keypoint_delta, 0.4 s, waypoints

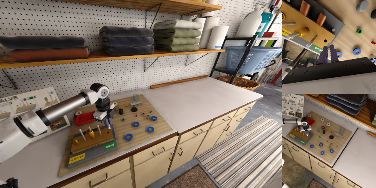R -190 432 384, 1 100 1, 36 -1 93, 10. Base. Camera 556, 0 51 86, 100 0 0

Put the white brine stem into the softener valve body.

R489518491503501509495501490 B500500500
